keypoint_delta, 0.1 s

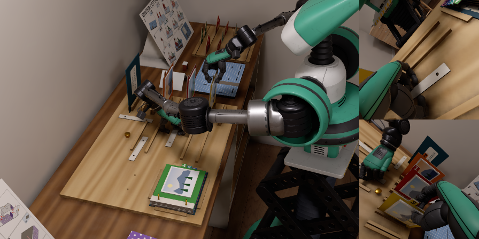R 135 944 1529, -3 100 1, -96 -3 27, 14, tips 15 32 124, 24 62 125, 6 61 125, -10 40 66, -21 39 59. L -18 1112 1397, 5 99 16, -96 0 28, 18, tips 17 -24 107, 17 -70 107, 6 -44 74, -10 -40 66, -21 -39 60. Base. Camera 1923, 0 60 80, 100 0 0

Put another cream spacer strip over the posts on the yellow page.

R499500500494500502507500498t500505500i500495500m500495500r500500500l500500499 L500501500503501499495501501t501496500i501505501m500500500r500500500l500500500 B500500500
